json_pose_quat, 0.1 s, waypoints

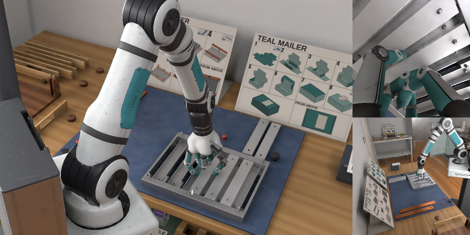R 471 147 842, 10 -12 -99, -56 81 -16, 43, tips 0 -28 146, -20 7 92, 18 25 147, -17 25 147, 14 4 119. Base. Camera -183 -720 1833, 42 69 -59, 87 -50 4
{"arm": {"position": [0.471, 0.147, 0.842], "rotation": [0.031, -0.298, 0.951, -0.075], "gripper": 0.043, "thumb": [0.000, -0.028, 0.146], "index": [-0.020, 0.007, 0.092], "middle": [0.018, 0.025, 0.147], "ring": [-0.017, 0.025, 0.147], "little": [0.014, 0.004, 0.119]}, "base": [0.000, 0.000, 0.000]}

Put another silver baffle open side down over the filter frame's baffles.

{"arm": {"position": [0.471, 0.147, 0.872], "rotation": [0.027, -0.294, 0.952, -0.075], "index": [-0.020, 0.007, 0.093], "middle": [0.018, 0.026, 0.148], "ring": [-0.018, 0.025, 0.148], "little": [0.016, 0.005, 0.117]}}
